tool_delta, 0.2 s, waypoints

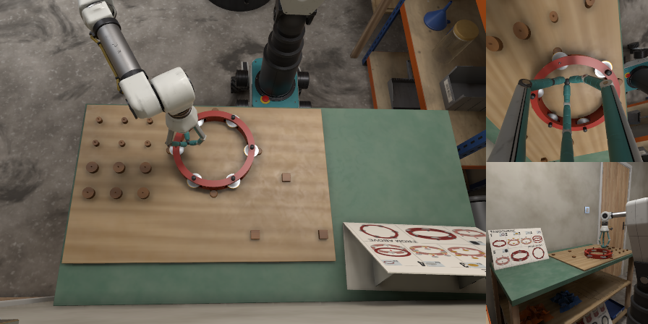R -111 937 392, 1 100 0, 75 0 66, 9, tips 0 -11 199, 10 5 199, -8 5 199. Base. Camera 1020, 5 94 33, 100 -6 0

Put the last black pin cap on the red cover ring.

R519472500501500499491t500505498i492496497m507497497 B500500500
